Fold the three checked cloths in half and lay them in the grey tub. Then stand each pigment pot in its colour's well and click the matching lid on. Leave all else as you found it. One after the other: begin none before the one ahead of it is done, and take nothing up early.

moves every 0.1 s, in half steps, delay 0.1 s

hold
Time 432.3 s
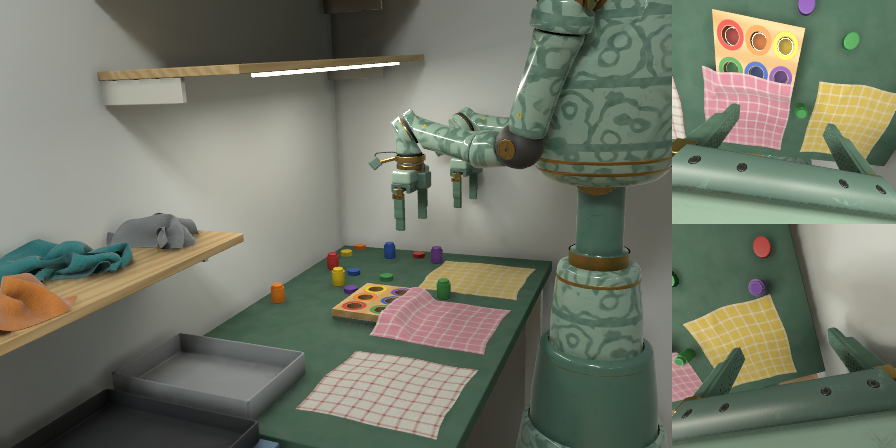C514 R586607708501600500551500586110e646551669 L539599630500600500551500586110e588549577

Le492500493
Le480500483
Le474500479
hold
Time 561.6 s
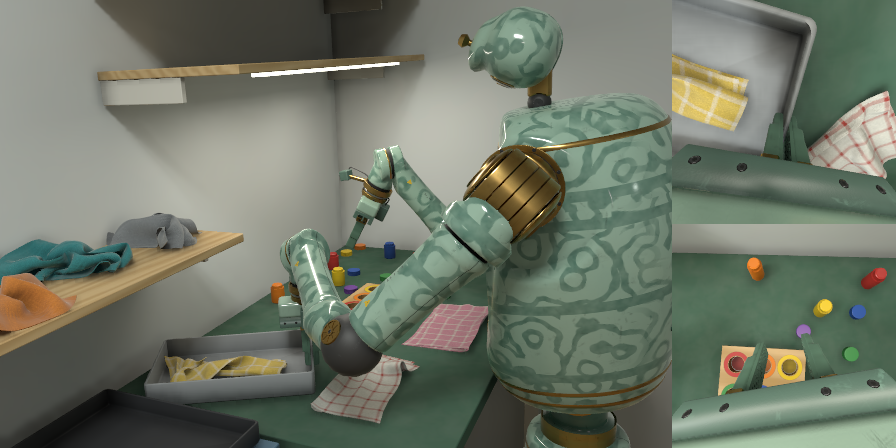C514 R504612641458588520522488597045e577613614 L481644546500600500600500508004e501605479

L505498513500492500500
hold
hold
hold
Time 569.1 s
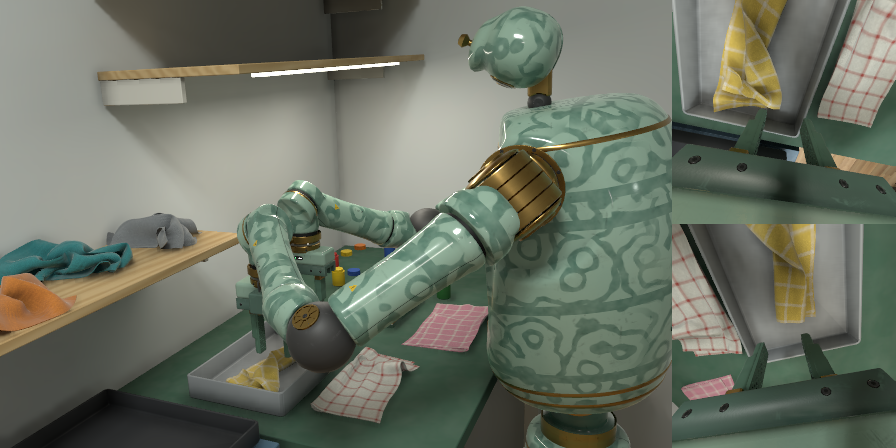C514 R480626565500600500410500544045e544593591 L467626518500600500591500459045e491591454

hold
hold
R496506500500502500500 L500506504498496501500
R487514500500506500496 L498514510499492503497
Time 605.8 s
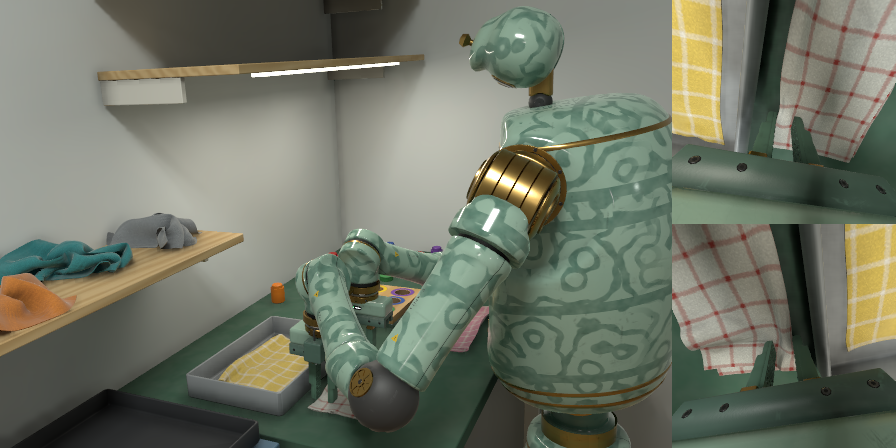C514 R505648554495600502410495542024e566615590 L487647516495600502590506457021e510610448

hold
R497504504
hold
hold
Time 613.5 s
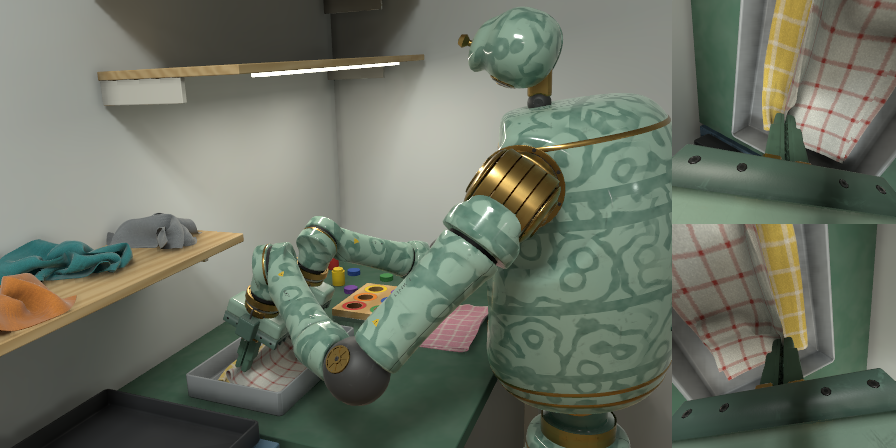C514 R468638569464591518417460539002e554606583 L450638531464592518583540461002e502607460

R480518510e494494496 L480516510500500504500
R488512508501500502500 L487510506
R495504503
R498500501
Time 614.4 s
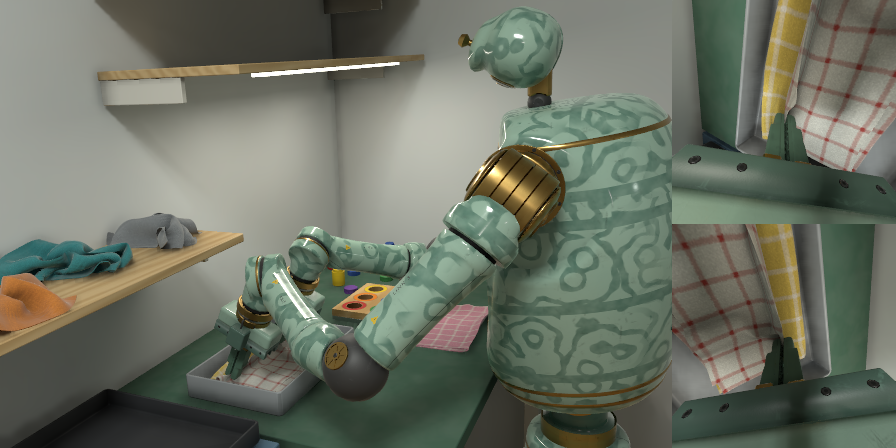C514 R463643571462591518418458539002e553605582 L445642533462591518582542461002e502606462

R495498503500500500513 L496500502500500500519
R493498504 L493502504
R493500504 L491502504
R491498504 L493498504
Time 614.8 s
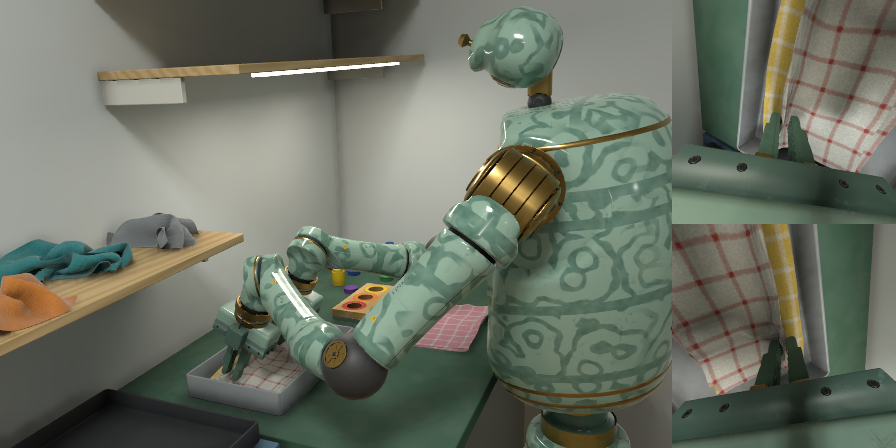C514 R462643572462591518418458539010e552604581 L444642533462591518582542461012e502606463

R491496504 L493496504
R493496504 L493496504
R493496504 L494496505
L496496504
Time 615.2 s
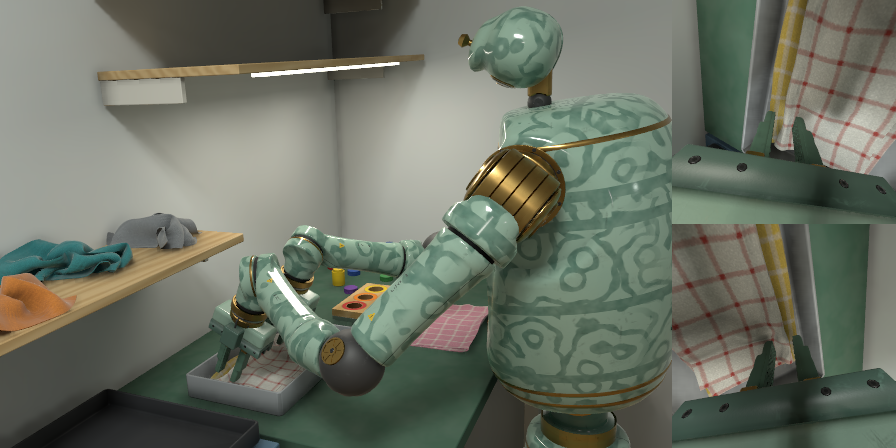C514 R460642573462591518418458539024e550603581 L442642534462591518582542461024e501605464

L498498501
hold
R500498500
hold
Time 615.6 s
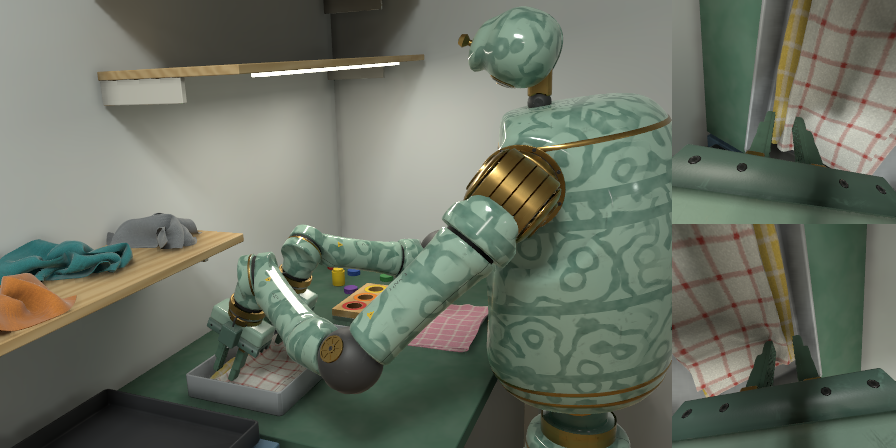C514 R460642573462591518418458539024e550602581 L441642535462591518582542461024e500605465

hold
R502494499501500502500 L502494499
R504486498 L504484498
R511472495501500502500 L509472496501500502500
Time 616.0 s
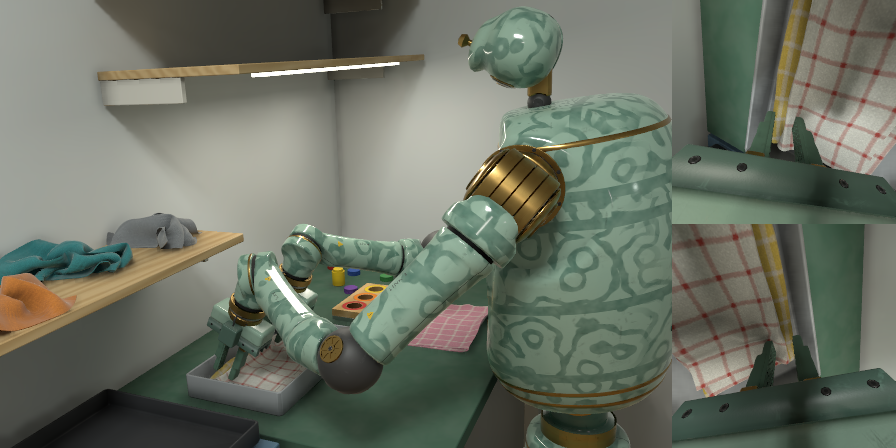C514 R460642573462591518418458539024e550602581 L441642535462591518582542461024e500605465

R517460494501500502504 L517460494502500504504
R528456488e505504522 L529456487e504504487
R540458482e506504526 L539458480499500498500
R549466478498500496500e508506525 L546464477498500496500
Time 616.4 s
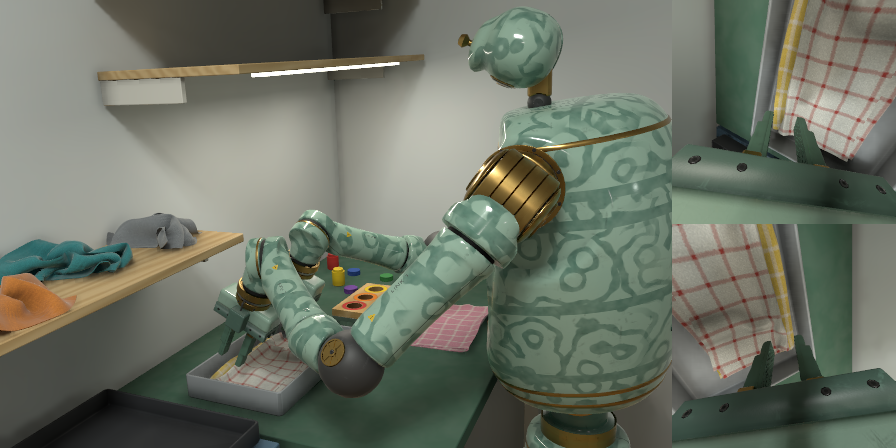C514 R464633571460590519419456539028e551603584 L446633532460590519581544461028e501605462

R554470473 L553468476498500496500
R556474474499500494500 L556474474497500495500
R559478475497500490503 L558476473496500491500
R558480473496500491500 L560482472495500489500
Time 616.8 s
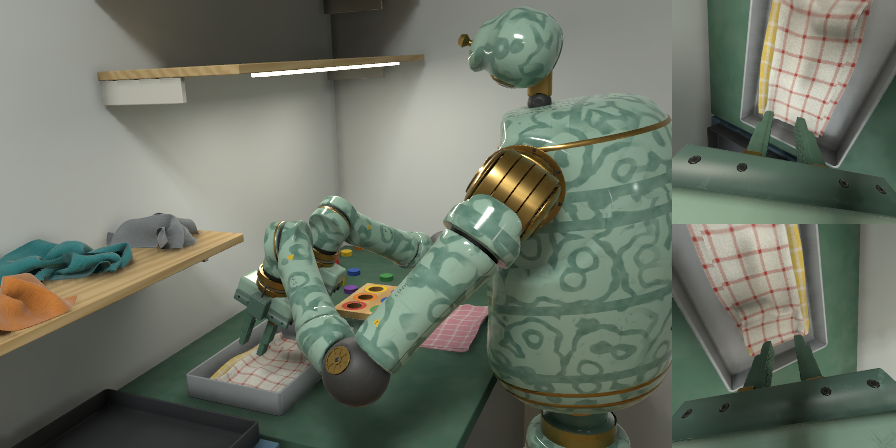C514 R476626565463591517418459539029e553605589 L457626527463591518582541461028e502605457

R556484474496500491500e497490530 L558484473496500491500
R549488478497500490500 L546488477496500493500
R533492486 L532492484496500493500
R519496493498500496500 L518496491
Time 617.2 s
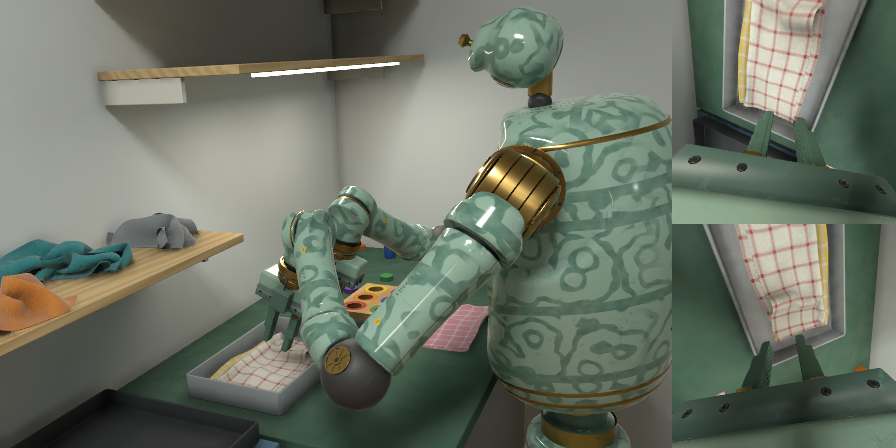C514 R487623560468593515416464540031e553604595 L468623522467593515584536460028e502603451

hold
hold
hold
hold
R496504502498500496500
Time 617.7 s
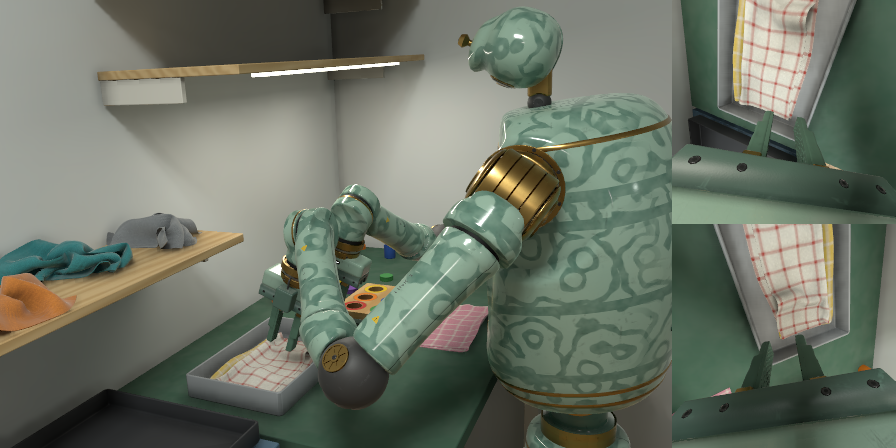C514 R488623559469594515415465540031e553603596 L470622521469594515585534459028e501602450

R491512504496500491500
R483524506495500485500
R476534510493502481500
R474540511489500479500
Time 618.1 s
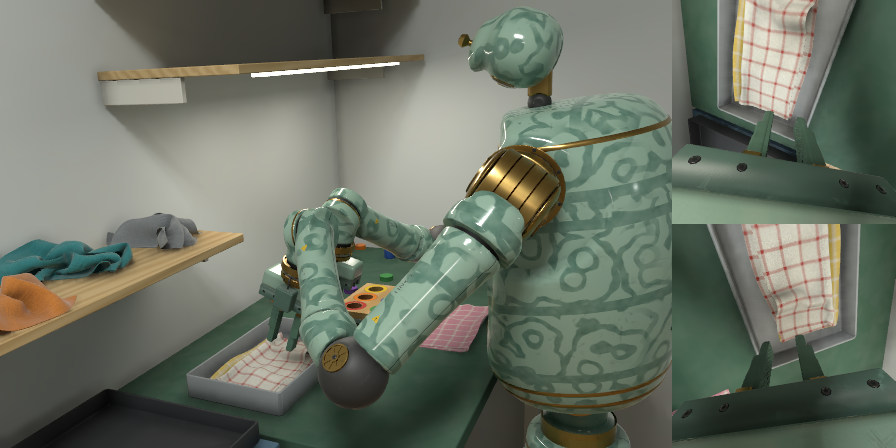C514 R486626560475596512413472541031e552603593 L470622521469594515585534459028e501602450

R473542513488500477500
R473544513490500480500
R475544513492500484500
R480544510494500487500e487484478
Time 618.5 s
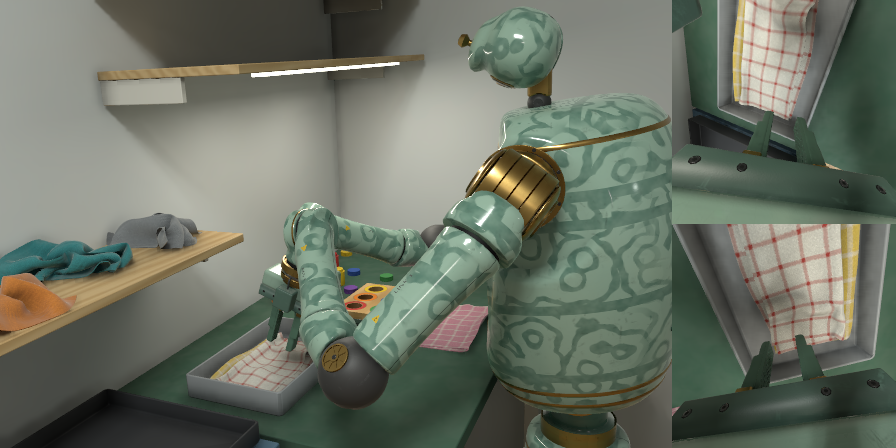C514 R480637563494600503410493543031e549601586 L470623521469594514585534459028e501602450

R486542507496500491500e488488481
R493534504e495496485
R496522502e501502493
R500510500e503504496
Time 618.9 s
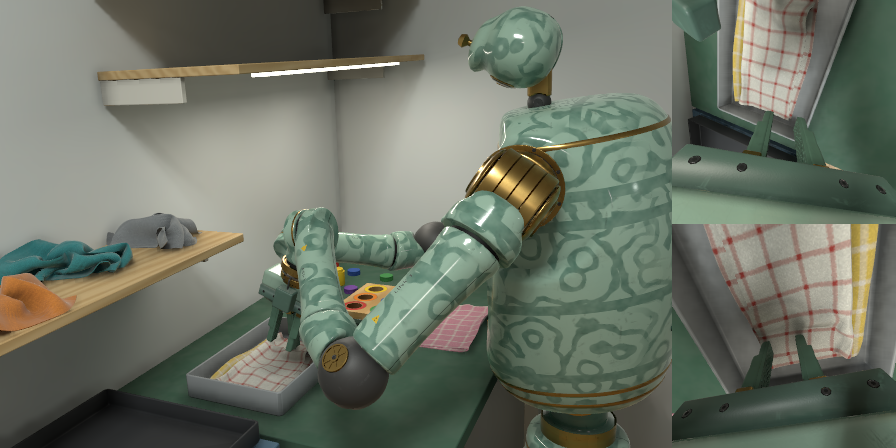C514 R477645564500600500409500542031e547598582 L470622521469594515585534459028e501602450

R502502499498502501500e501504497
R500500500500502500497
R500500500500500500500
hold
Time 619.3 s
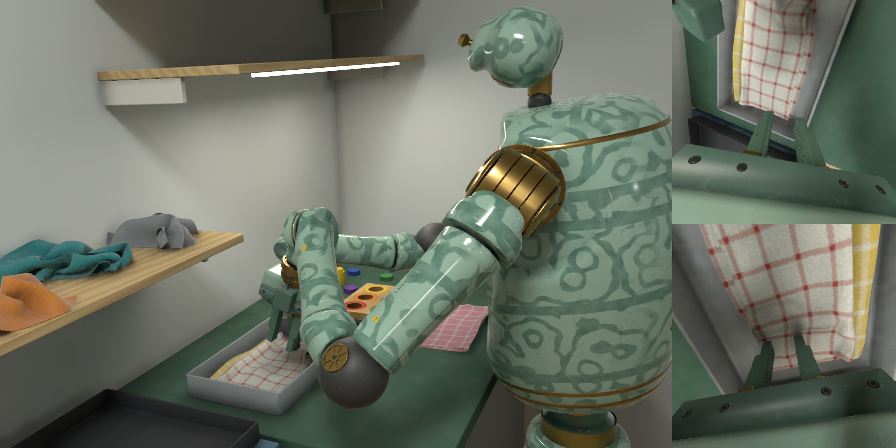C514 R477646564500600500410500543028e547599581 L470623521469594515585534459028e501602450

hold
hold
R502500504
R504500507500500500503
R504498509
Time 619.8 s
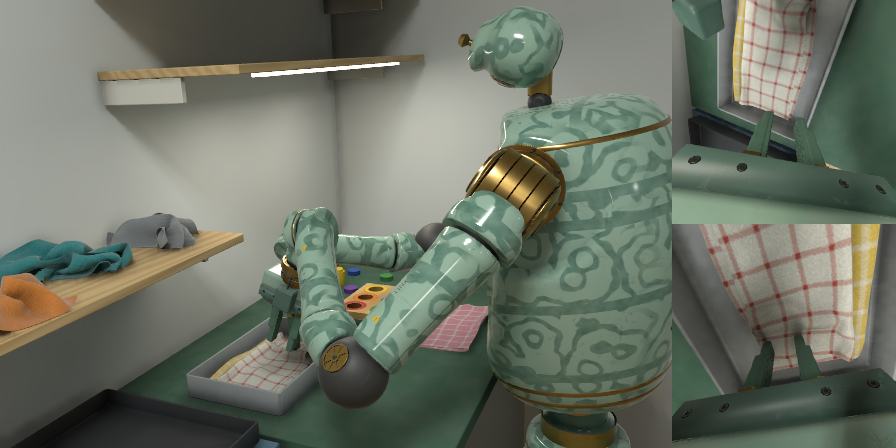C514 R477646565500600500410500543028e547599581 L470622521469594515585534459028e501602450

R504498507
R504500507500500500497e505508497
R506500508e506510495
R506500508
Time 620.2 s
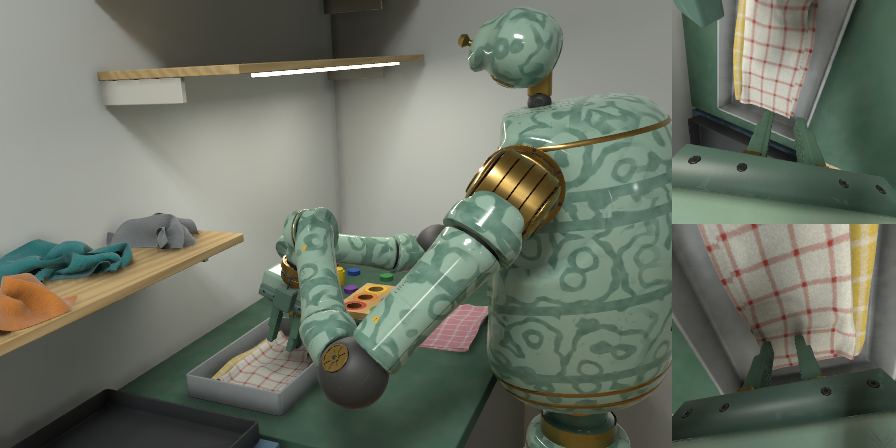C514 R478646567500600500410500543028e548600582 L470623521469594515585534459028e501602450

R504500509 L503498501
R504500509
R504500507
hold
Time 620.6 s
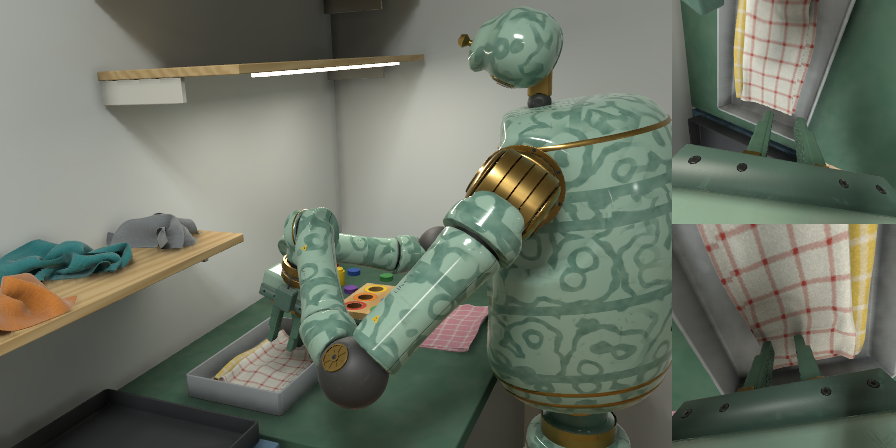C514 R479646568500600500410500543028e549601583 L470622521469594515585534459028e501602450

R503500501500500500503
hold
hold
R500498500500500500497
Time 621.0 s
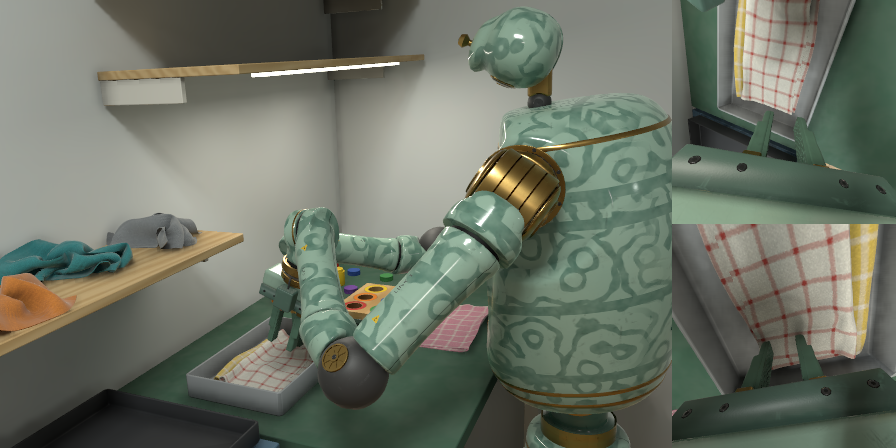C514 R479646569500600500410500543031e549601583 L470622521469594515585534459028e501602450

hold
R500500500
hold
hold
L495506503498500496500
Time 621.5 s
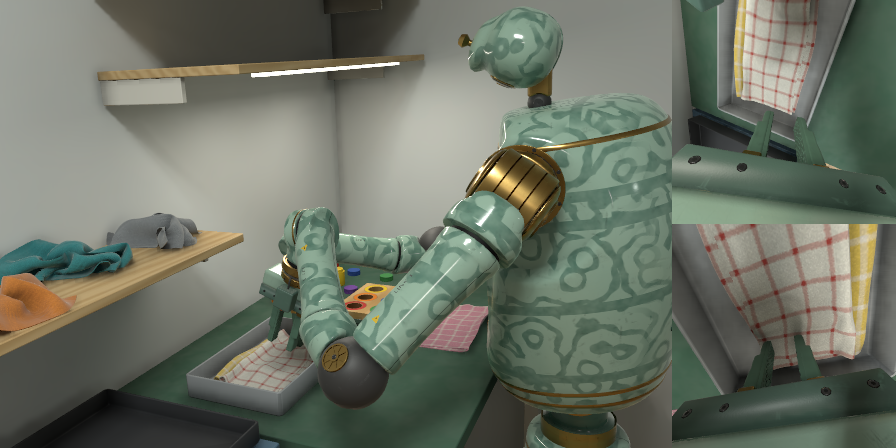C514 R479646569500600500410500543028e549601583 L470622521469594515585534459028e501602450

L490514507496500491500
R500500500500500500503 L481524512495500485500
L474532515490500480500
L471538517488500477500e488500548
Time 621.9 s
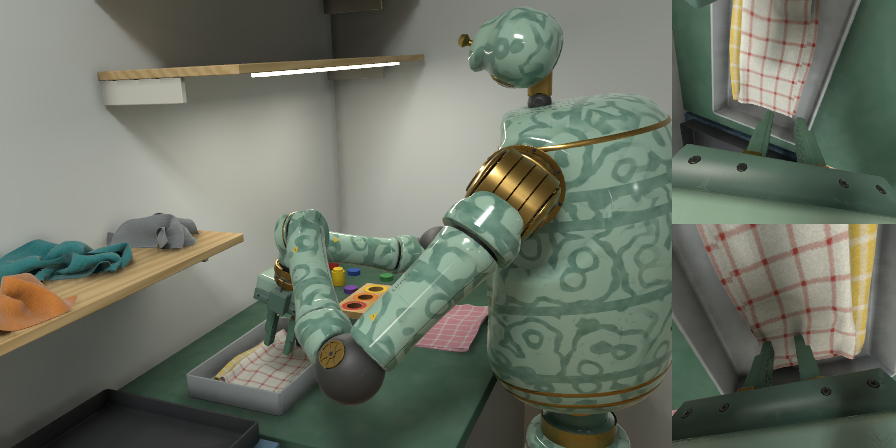C514 R479646569500600500410500543028e549601583 L467626522475596512587527459028e500602453

R502500499500500500497 L469542518488500477500
R502500499 L472544516490500480500
L476546514492500484500
L480548510495500489500
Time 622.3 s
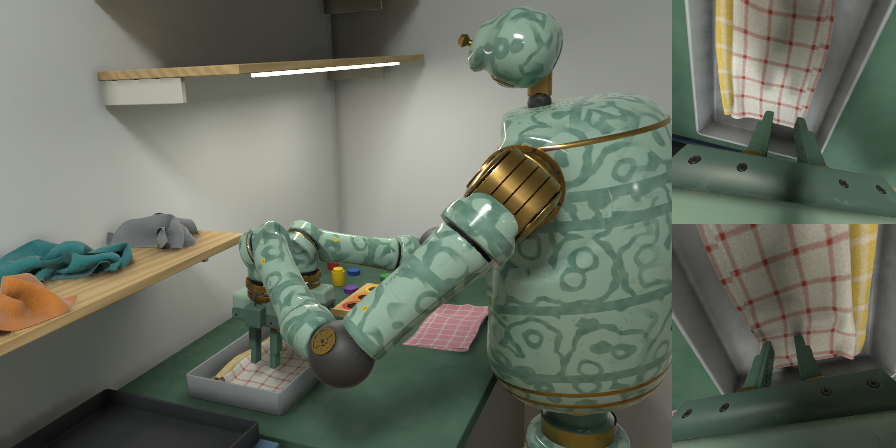C514 R479646569500600500410500543028e549601583 L461635526493600503590508457028e497602464

L486546507496500493500
L493536504498500496500
L497522499
R500500500500500500503 L500510500
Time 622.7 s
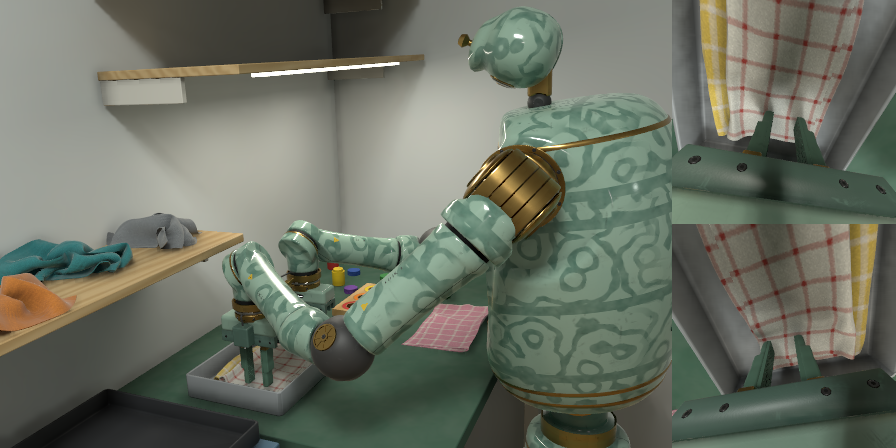C514 R479646569500600500410500543028e549601583 L457645528500600500590499457028e498603470

L502506499501498502503
R500500500 L502506499500498500503
R500500500500500500497 L499504498500500500497
hold
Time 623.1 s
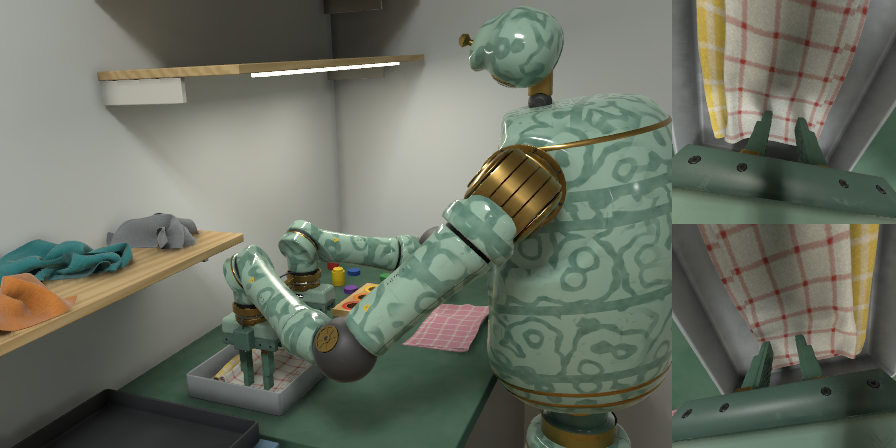C514 R479646569500600500410500543031e549601583 L457646528500600500590500457030e499603470

L502506499
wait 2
L500504496
L499504494499500498503
R500498500500500500503 L497506490
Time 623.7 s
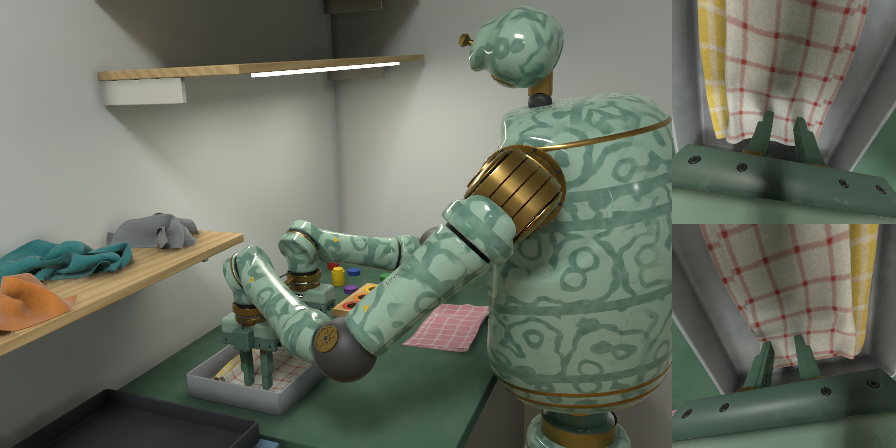C514 R479646569500600500410500543028e549601583 L457646528499600500590501457027e499603470

L496506488
L496504488
R500500500500500500497 L498506487
L498506487500500500497
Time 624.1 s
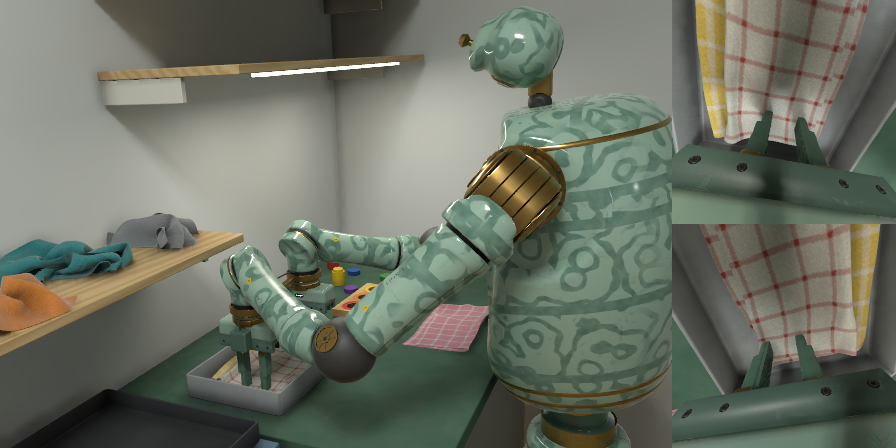C514 R479646569500600500410500543031e549601583 L457646527500600500590500457030e498603469

L496504488500500500490
L496506488498500501504e504506500
L497506490497500499509
hold
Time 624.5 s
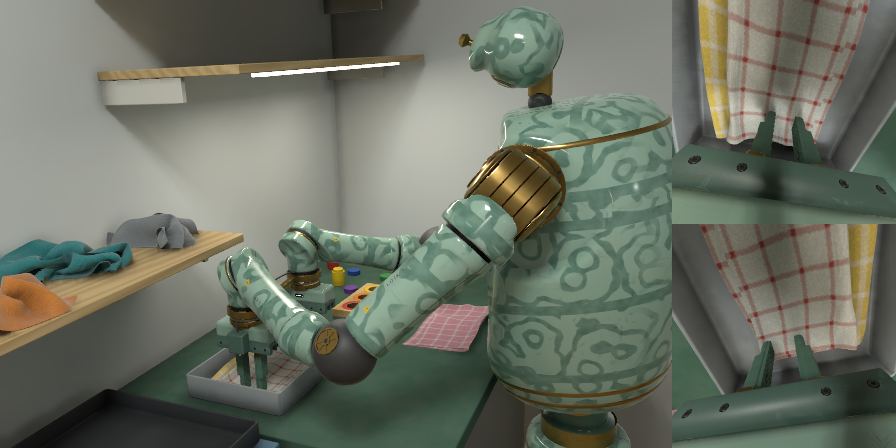C514 R479646569500600500410500543028e549601583 L456646525500600501590501457023e499603468

L500506496500498500500
R500500500500500500503
hold
hold
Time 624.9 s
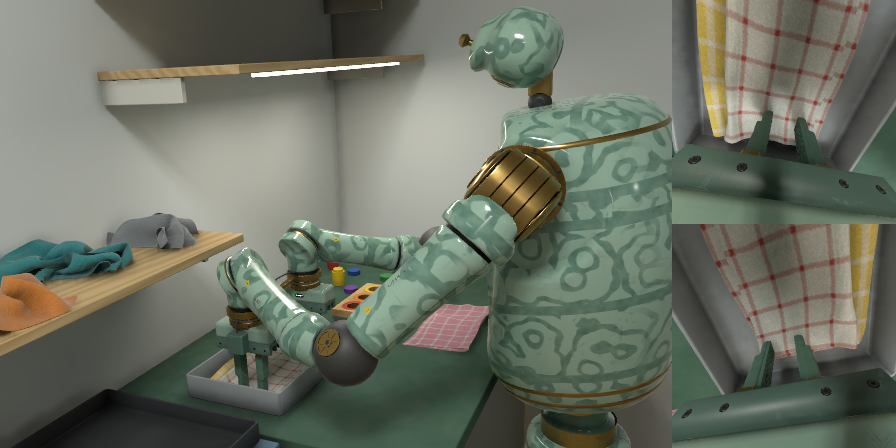C514 R479646569500600500410500543028e549601583 L455646524500600500590500457030e499604468

R500500500500500500497
hold
hold
R500488500502500504500 L504494498501500502500
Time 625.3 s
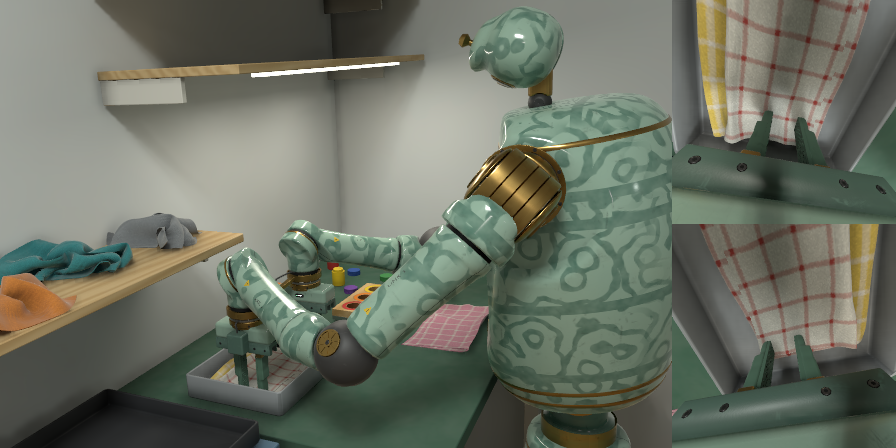C514 R479646569500600500410500543028e549601583 L455646524500600501590501457030e499604468

R502476499504500509500 L505482497504500507500
R507460496507500514500 L513460498507500514500
R515446495510500520510 L522444500508500521508
R529446490509500518500e518512536 L536444500507500519500
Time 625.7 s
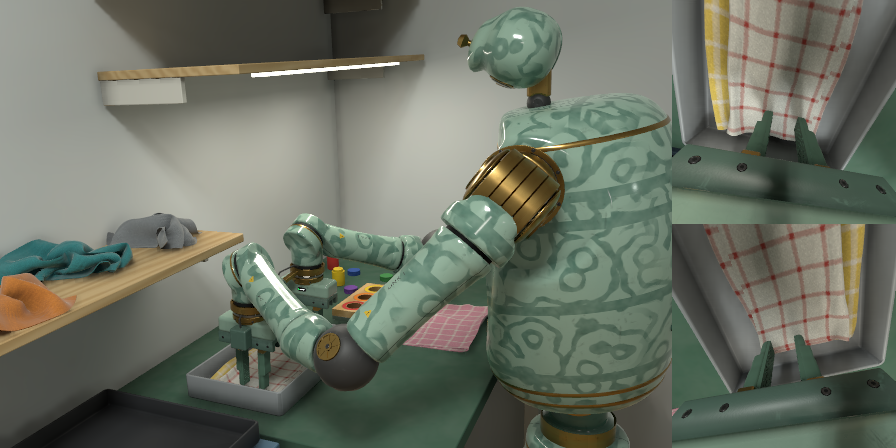C514 R479641569493600503410493543028e551603585 L456641524494600503590507457030e499604464

R538454487506500513506e514508542 L547452499507500514506
R548462485505500511500 L559460497505500511500
R558472482504500509500 L567470495504500507500
R564484481 L571480494502500504500e507498474
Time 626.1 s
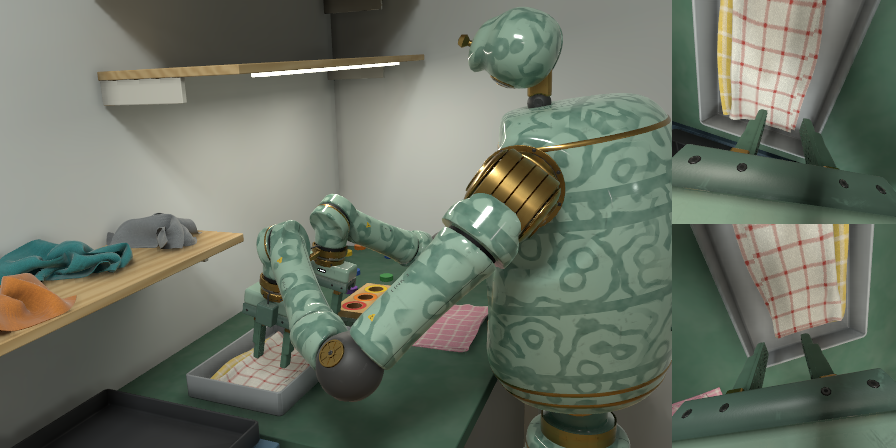C514 R487630566481598509412479542044e555606593 L466631524481598509588521458044e500603456

R569492481502500499500 L575490494501500502500
R569498481 L575496494
R565500483500500500500 L570500492
R549500486 L555500493500500500500
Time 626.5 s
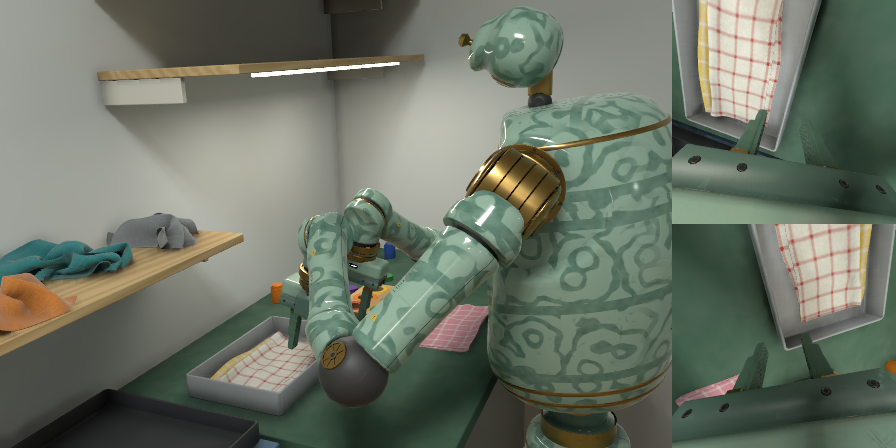C514 R501628562478597510412476542044e560607601 L482628523478597510588524458044e501603451

R531502491 L536500495
R516502496 L516500496
R506500499
hold
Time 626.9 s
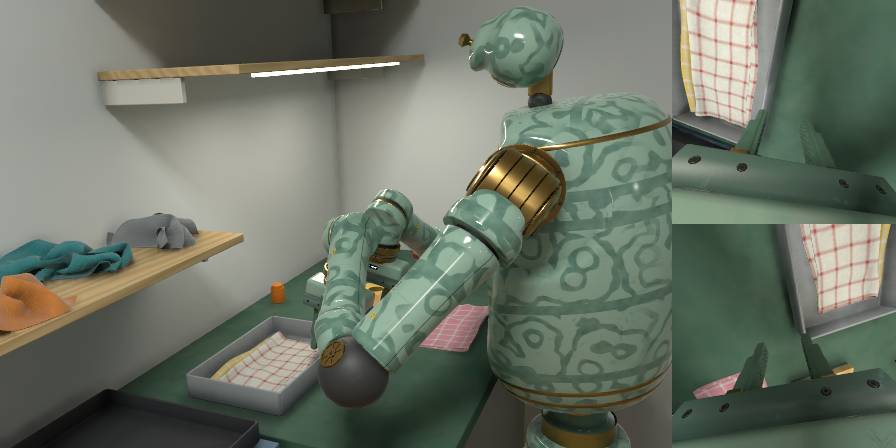C514 R509628560478597510413475542044e562608604 L490628521478597510588525458044e501602449

hold
hold
B498497500
B495490500
